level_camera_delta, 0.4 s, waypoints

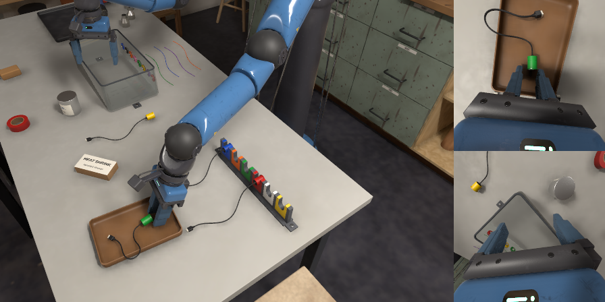R -387 572 937, -6 100 -7, -100 -7 -7, 94. L -164 712 476, -34 92 -18, -47 0 88, 30. Base. Camera 733, 0 72 70, 100 0 0

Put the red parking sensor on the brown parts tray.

R500500500 L505464502497499498500 B500500500
